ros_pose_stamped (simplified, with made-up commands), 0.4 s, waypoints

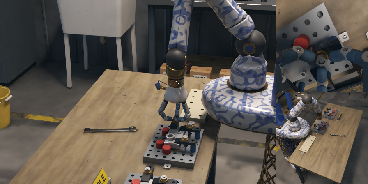R 307 200 77, 0 -1 -100, -85 -52 0, 26, tips 0 -21 132, 18 11 132, -18 10 132. Base. Camera 10 1704 944, 25 -86 -44, -96 -27 -2
pose: {position: {x: 0.3067, y: 0.2001, z: 0.0769}, orientation: {x: 0.872, y: -0.490, z: 0.004, w: 0.005}}
gripper: {position: 0.0258}
thumb: {thumb_x: 0.0000, thumb_y: -0.0207, thumb_z: 0.1321}
index: {index_x: 0.0182, index_y: 0.0108, index_z: 0.1324}
middle: {middle_x: -0.0181, middle_y: 0.0104, middle_z: 0.1324}
base: {forward: 0.0000, left: 0.0000, turn_left: 0.000}

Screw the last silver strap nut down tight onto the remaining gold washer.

pose: {position: {x: 0.3071, y: 0.1999, z: 0.0767}, orientation: {x: 0.955, y: -0.297, z: 0.003, w: 0.006}}
gripper: {position: 0.0132}
thumb: {thumb_x: 0.0000, thumb_y: -0.0141, thumb_z: 0.1321}
index: {index_x: 0.0121, index_y: 0.0069, index_z: 0.1324}
middle: {middle_x: -0.0120, middle_y: 0.0073, middle_z: 0.1325}
